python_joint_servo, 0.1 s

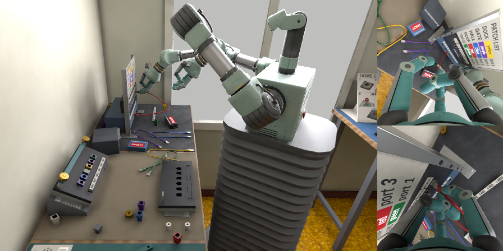R joints 98 15 -109 53 119 -49 -168, 765 -61 162, 51 36 -78, -63 -47 -62, 17, tips 0 27 100, 8 7 147, -9 6 147. L joints 132 5 -112 117 121 -106 -15, 483 45 293, 64 31 -71, 63 31 71, 31, tips 0 -28 102, 18 -11 147, -18 -10 147. Torso joints 374. Base. Camera -113 997 697, 41 -77 -48, -87 -49 5
right.servo_j([1.707, 0.259, -1.908, 0.925, 2.082, -0.859, -2.932])
right.gripper.move(0.017)
right.move_thumb(0.000, 0.027, 0.100)
right.move_index(0.008, 0.007, 0.147)
right.move_middle(-0.009, 0.006, 0.147)
left.servo_j([2.310, 0.093, -1.951, 2.044, 2.104, -1.852, -0.267])
left.gripper.move(0.031)
left.move_thumb(0.000, -0.028, 0.102)
left.move_index(0.018, -0.011, 0.147)
left.move_middle(-0.018, -0.010, 0.147)
torso.move(0.374)
base.move(0.000, 0.000, 0.000)

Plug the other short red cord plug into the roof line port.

right.servo_j([1.700, 0.237, -1.898, 0.882, 2.095, -0.875, -2.941])
right.gripper.move(0.018)
right.move_thumb(0.000, 0.028, 0.101)
right.move_index(-0.012, 0.003, 0.136)
right.move_middle(0.011, 0.003, 0.136)
left.servo_j([2.309, 0.094, -1.951, 2.043, 2.103, -1.852, -0.268])
